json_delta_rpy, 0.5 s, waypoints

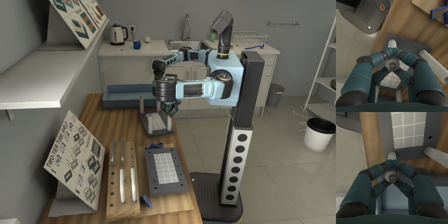R 423 -183 134, 0 0 -100, 96 27 0, 0, tips 19 -3 130, 19 6 131, -19 5 131, -19 -5 131. L 327 47 134, 0 0 -100, 76 65 0, 0, tips 19 6 130, 19 -4 130, -19 -5 130, -19 5 130. Base. Camera 247 1302 859, 6 -87 -49, -100 -9 2

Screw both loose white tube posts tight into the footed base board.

{"right": {"position": {"x": 0.0, "y": -0.1, "z": -0.4}, "rotation": {"roll": -0.1, "pitch": 0.1, "yaw": -75.3}, "thumb": {"thumb_x": 0.1, "thumb_y": 27.7, "thumb_z": -20.3}, "index": {"index_x": 0.0, "index_y": -39.9, "index_z": -34.7}, "middle": {"middle_x": 0.0, "middle_y": -40.1, "middle_z": -34.7}, "ring": {"ring_x": 0.0, "ring_y": 39.5, "ring_z": -34.6}}, "left": {"position": {"x": -0.4, "y": -0.5, "z": -0.5}, "rotation": {"roll": -0.1, "pitch": 0.1, "yaw": -75.1}, "thumb": {"thumb_x": -0.2, "thumb_y": -27.8, "thumb_z": -20.1}, "index": {"index_x": 0.0, "index_y": 38.3, "index_z": -34.7}, "middle": {"middle_x": 0.0, "middle_y": 38.9, "middle_z": -33.7}, "ring": {"ring_x": 0.0, "ring_y": -38.3, "ring_z": -33.8}}, "base": {"forward": 0.1, "left": 0.2, "turn_left": 0.0}}
